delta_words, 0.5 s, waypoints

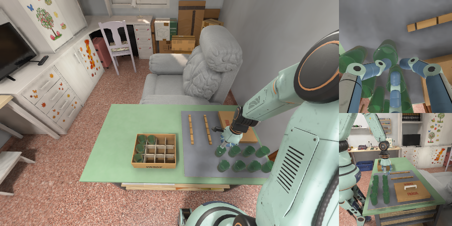R 309 655 318, -1 100 0, 72 1 70, 17, tips 0 -17 146, 14 8 146, -14 8 146. Base. Camera 1567, 0 77 64, 100 0 0

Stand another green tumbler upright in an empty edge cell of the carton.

R right 7 down 4 away 1 tipaway 0 close 1t500500500i500500500m500500500 B500500500
